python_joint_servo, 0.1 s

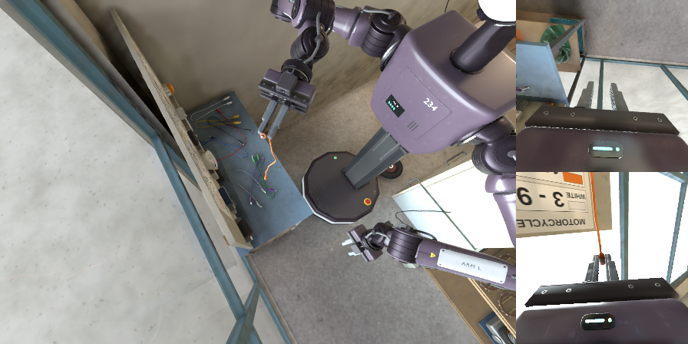R joints 91 57 -52 124 -53 -22 116, 554 -76 663, 83 53 -17, -54 84 0, 11. L joints 57 73 -80 123 -63 -32 131, 407 269 165, 30 0 -96, 0 100 0, 30. Torso joints 859. Base. Camera 677 137 1125, -12 -29 -95, -87 50 -4
right.servo_j([1.580, 0.999, -0.915, 2.156, -0.925, -0.381, 2.031])
right.gripper.move(0.011)
left.servo_j([0.999, 1.268, -1.401, 2.152, -1.097, -0.556, 2.294])
left.gripper.move(0.030)
torso.move(0.859)
base.move(0.000, 0.000, 0.000)

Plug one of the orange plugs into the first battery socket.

right.servo_j([1.563, 1.001, -0.926, 2.195, -0.957, -0.428, 2.091])
right.gripper.move(0.000)
